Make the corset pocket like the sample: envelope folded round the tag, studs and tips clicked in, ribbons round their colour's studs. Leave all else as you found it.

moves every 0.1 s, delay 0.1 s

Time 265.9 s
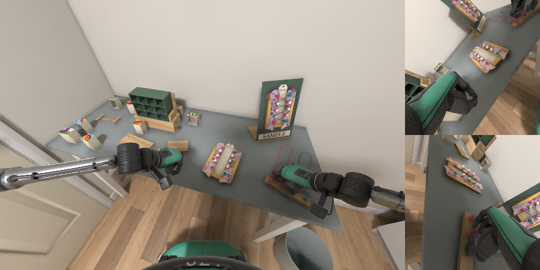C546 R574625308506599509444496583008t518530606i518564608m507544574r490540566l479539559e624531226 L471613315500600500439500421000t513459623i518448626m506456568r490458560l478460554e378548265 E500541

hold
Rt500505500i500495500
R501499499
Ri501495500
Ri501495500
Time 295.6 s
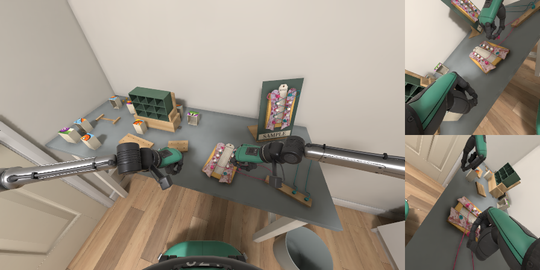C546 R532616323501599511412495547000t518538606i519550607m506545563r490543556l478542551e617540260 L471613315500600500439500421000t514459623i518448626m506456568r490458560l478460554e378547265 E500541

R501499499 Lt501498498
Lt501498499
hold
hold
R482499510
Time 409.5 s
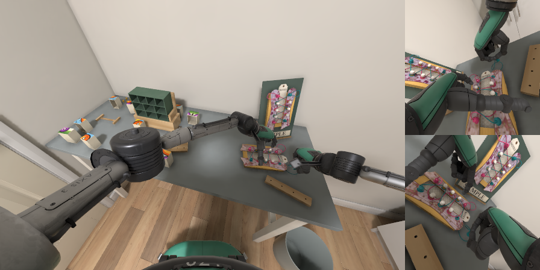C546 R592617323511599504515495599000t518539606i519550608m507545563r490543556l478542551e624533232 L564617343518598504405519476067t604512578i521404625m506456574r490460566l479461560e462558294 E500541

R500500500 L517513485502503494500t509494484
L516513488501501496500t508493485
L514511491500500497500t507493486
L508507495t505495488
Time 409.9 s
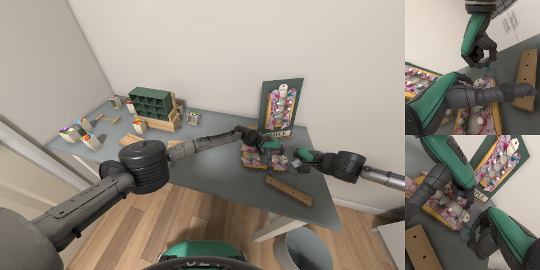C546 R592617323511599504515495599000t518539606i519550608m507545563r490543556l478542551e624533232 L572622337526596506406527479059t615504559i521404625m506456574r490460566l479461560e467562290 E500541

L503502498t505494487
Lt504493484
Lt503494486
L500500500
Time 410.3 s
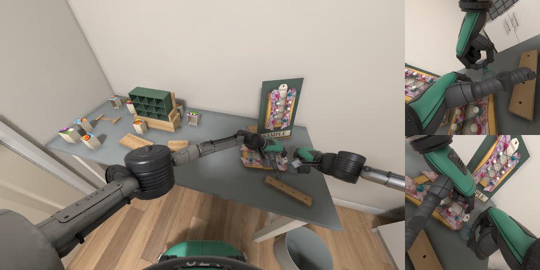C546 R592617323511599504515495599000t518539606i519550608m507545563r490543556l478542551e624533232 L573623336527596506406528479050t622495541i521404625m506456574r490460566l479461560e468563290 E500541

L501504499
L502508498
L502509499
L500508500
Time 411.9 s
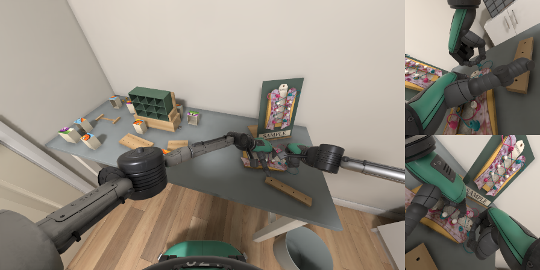C546 R585618330511599503520495598000t518539606i519550608m507545563r490543556l478542551e622534246 L566628340527596506406528479048t623493535i521404625m506456574r490460566l479461560e463565290 E500541

R494501506
R497500502500501500500
hold
hold
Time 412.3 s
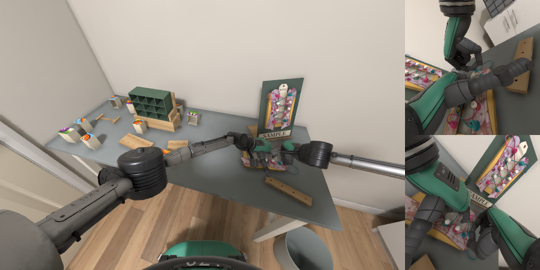C546 R583618333511599503522495597000t518539606i519550608m507545563r490543556l478542551e621534249 L566629340527596506406528479048t623493535i521404625m506456574r490460566l479461560e463565290 E500541

hold
R498503500t501509495i502492494
R496506500t501510495i502491494
R498506500
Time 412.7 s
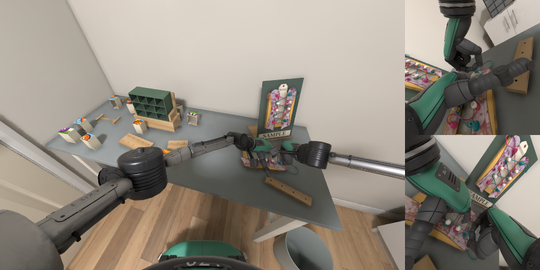C546 R582619333511599502522495597000t518540606i519550608m507545563r490543556l478542551e621534250 L566629340527596506406528479048t623493535i521404625m506456574r490460566l479461560e463565290 E500541

R501504501
R502503501
R501502500
R500502499
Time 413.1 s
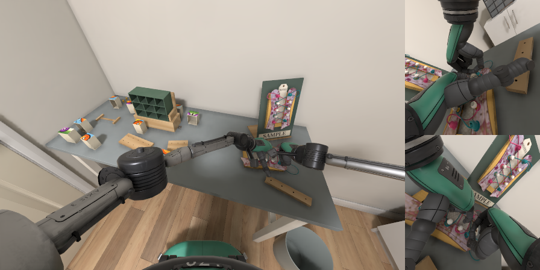C546 R582621333511599503523495597000t518540606i519550608m507545563r490543556l478542551e621534250 L566629340527596506406528479048t623493535i521404625m506456574r490460566l479461560e463565290 E500541

R499503499
R499504499
R499504499
hold
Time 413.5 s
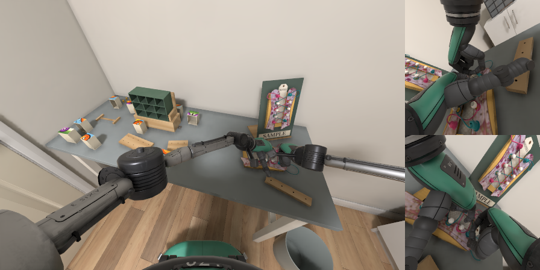C546 R582622333511599503523495597000t518540606i519550608m507545563r490543556l478542551e621535251 L566628340527596506406528479048t623493535i521404625m506456574r490460566l479461560e463565290 E500541

hold
hold
R500503500
R500505499
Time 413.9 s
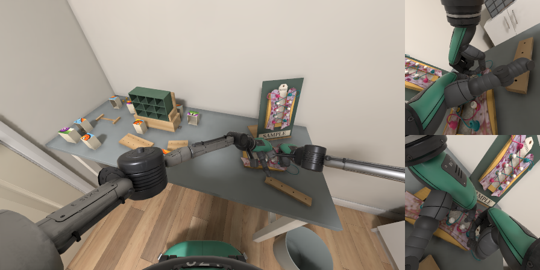C546 R582623333511599503522495597000t518540606i519550607m507545563r490543556l478542551e621535251 L566628340527596506406528479048t623493535i521404625m506456574r490460566l479461560e463565290 E500541

R500506499
R501506499 L500500500
R501507499e499498504
R501509498
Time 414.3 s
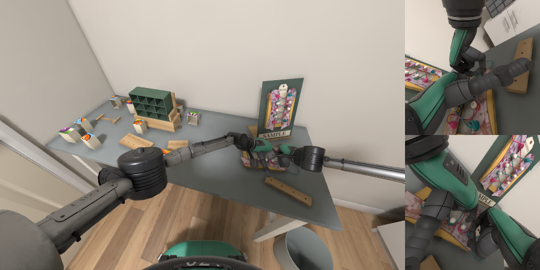C546 R582623333511599503522494597000t518540606i519550607m507545563r490543556l478542551e621535252 L566628340527596506406528479048t623493535i521404625m506456574r490460566l479461560e463565290 E500541

R501510498
R501511497
hold
hold
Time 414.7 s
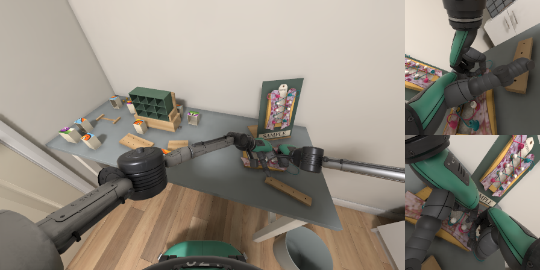C546 R582623334511599504522494597000t518541605i519551606m507545563r490543556l478542551e621535253 L566628340527596506406528479048t623493535i521404625m506456574r490460566l479461560e463565291 E500541

hold
hold
R503510497
R504511497
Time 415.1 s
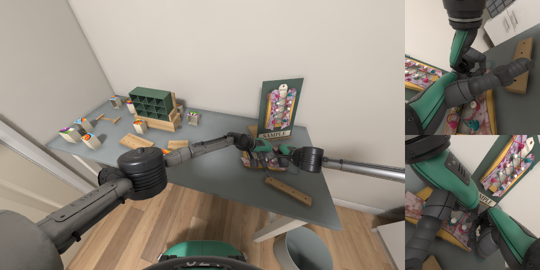C546 R582623334511599504522494597000t518541605i519551606m507545563r490543556l478542551e621535253 L566628340527596506406528479048t623493535i521404625m506456574r490460566l479461560e463565291 E500541

R505511497
R505512497
R505513497
R504514496
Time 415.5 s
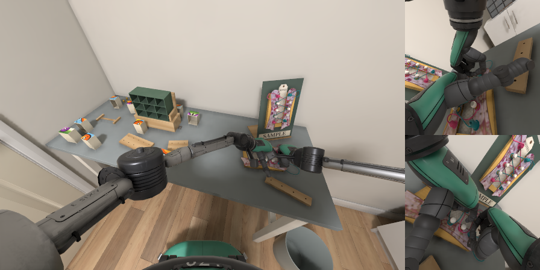C546 R582624334511599504522494597000t518541604i520551606m507545563r490543556l478542551e621535252 L566628340527596506406528479048t623493535i521404625m506456574r490460566l479461560e463565291 E500541

hold
R503513496
hold
hold
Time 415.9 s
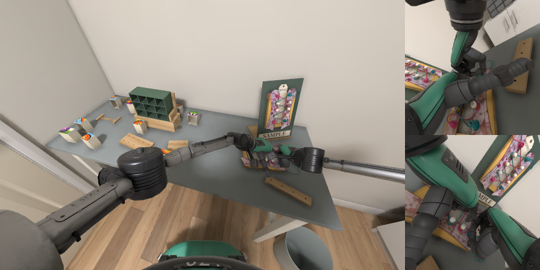C546 R583624334511599504522493597000t518541604i520551605m507545563r490543556l478542551e621535252 L566628340527596506406528479048t623493535i521404625m506456574r490460566l479461560e463565291 E500541

hold
R502509497t501507497i501492497 L499494501
R501506498t500501500i500499500m500499503r500499503l500499501 L496487502
R500502499t500492502i499510502m499499509r500498508l500499504 L490480503
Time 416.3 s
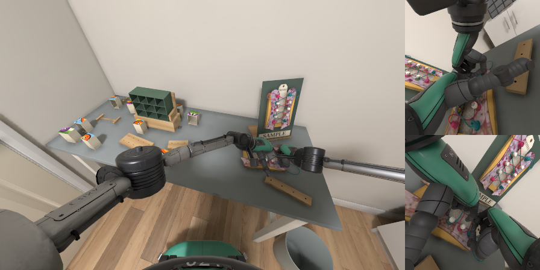C546 R583624333511599503523494597000t518541604i521551606m507544564r490542556l478542551e621535252 L565626340527596506406528479048t623493535i521404625m506456574r490460566l479461560e460564292 E500541

R499499500t499488503i497514502m499500508r500499506l501498508 L483476503
R499497501t500487504i498514502m500500506r500499503 L471481504500500501500
Rt500493501m500499503r500500502 L460489504500501502500
R500498500t500498499i499502500m500500502r500500502 L454494505e457495505
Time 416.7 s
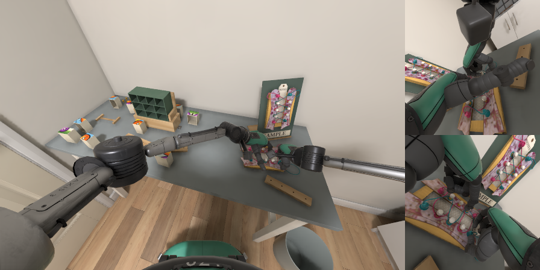C546 R582623333511599503522495597012t517528608i518566608m506543573r490541563l479540559e620534252 L553618341526596506406526480048t623493535i521404625m506456574r490460566l479461560e446561296 E500541

Rm500500502r500500502 L453496506499500501500
R500496500i500499500r500500502 L455501506499500502500
R500491500l500499500 L459506505499500503500
R501484500 L466512504499500503500
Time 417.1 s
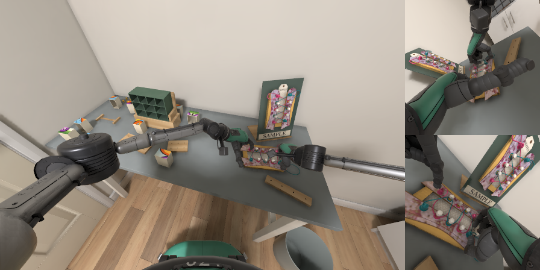C546 R582621333511599503522495597011t517528606i517566608m506543574r490541565l479539559e621534251 L534618344523597506405524479048t623493535i521404625m506456574r490460566l479461560e430560296 E500541

R500478499 L473515503499500503500
R500470499500499500500 L484511502
R501465498500498501500 L494504501
R502463494499496503500
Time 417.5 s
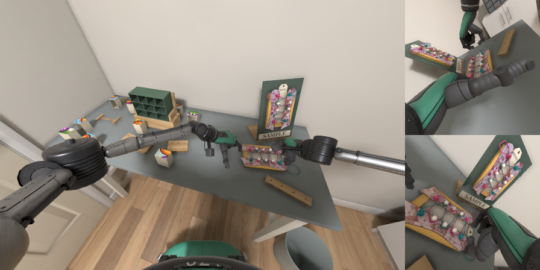C546 R582609333511599503521495598011t517528606i518566608m506543574r490541566l479539559e623532245 L526622345521598505405521479048t623493535i521404625m506456574r490460566l479461560e426562294 E500541

R504464488498494505500
R505466485498492507500
R505470484498491507500
R502481490498494505500
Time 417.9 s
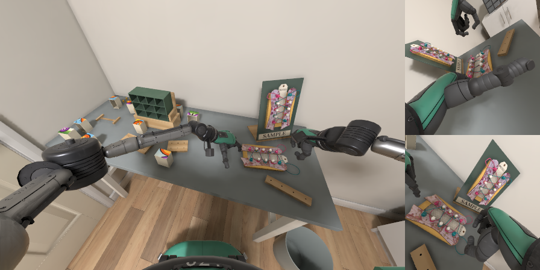C546 R584595327502600501510498599011t517528606i518566608m506543574r490541566l479539559e624532230 L526623345521598505405521479048t623493535i521404625m506456574r490460566l479461560e425562294 E500541

hold
R500499501
hold
hold
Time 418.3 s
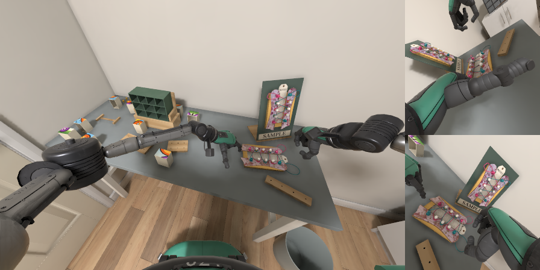C546 R584593326500600500508500600011t517528606i518566608m506543574r490541566l479539559e624532228 L526623345521598505405521479048t623493535i521404625m506456574r490460566l479461560e426562294 E500541

R500500499t500498504i499504506m500500504r500499501
Rt500487514i498516515m499505522r500497512l501499504
Rt501474517i501530516m498527542r498508538l501501526
Rt498468512i503532508m498552543r497540553l497524546
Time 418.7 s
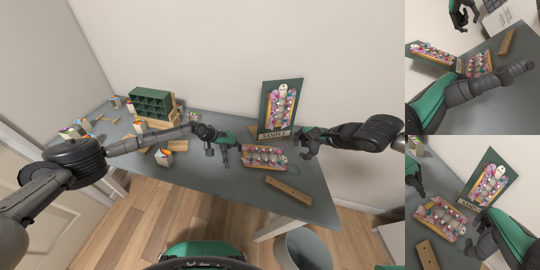C546 R584593326500600500508500600038t518514620i516585624m505550601r490538583l480536569e624532228 L526622345521598505405521479048t623493535i521404625m506456574r490460566l479461560e426562294 E500541

Rt498475503i505520501m499551525r496565539l491559538
Rt498487499i504508499m500535507r499548516l492561514
Rt499494499m500516500r501524500l496535497
Rm500507499r501512498l501512495
